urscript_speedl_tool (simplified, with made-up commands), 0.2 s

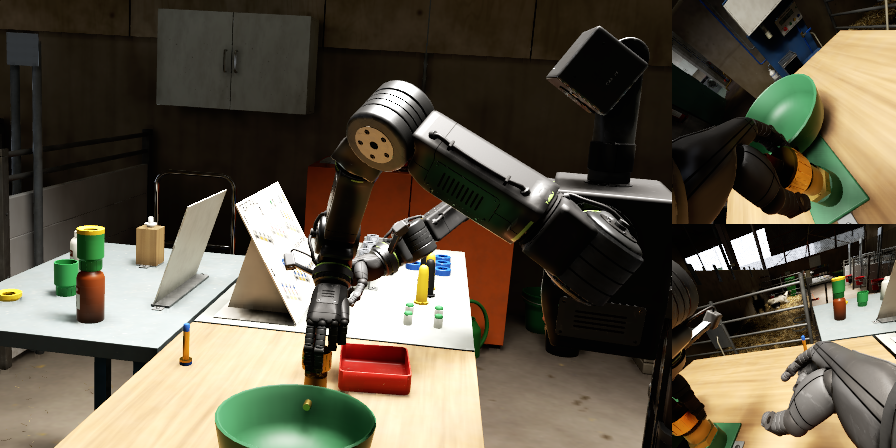R 25 377 1302, -28 58 -77, -94 0 34, 27, tips 12 12 104, 12 66 105, 5 36 62, -8 33 56, -18 33 50. L -4 424 1121, 1 100 0, 10 0 99, 54, tips 13 -6 105, 21 -72 106, 5 -72 105, -9 -34 53, -18 -34 47. Base. Camera 1339, 1 18 98, 100 -6 0

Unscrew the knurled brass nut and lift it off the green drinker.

right: speedl(in_tool([0.000, 0.000, 0.000, 0.00, 0.00, 0.00]), a=5)
right: rq_move(170)
right: set_thumb([0.000, 0.000, 0.000])
right: set_index([0.000, 0.000, 0.000])
right: set_middle([0.000, 0.000, 0.000])
right: set_ring([0.000, 0.000, 0.000])
right: set_little([0.000, 0.000, 0.000])
left: speedl(in_tool([0.000, 0.000, -0.002, 0.01, 0.03, 1.23]), a=5)
left: rq_move(87)
left: set_thumb([0.000, 0.000, 0.000])
left: set_index([-0.005, 0.002, 0.000])
left: set_middle([0.000, 0.000, 0.000])
left: set_ring([0.000, -0.003, 0.005])
left: set_little([0.000, 0.000, 0.000])
set_base([0.000, 0.000, 0.00])
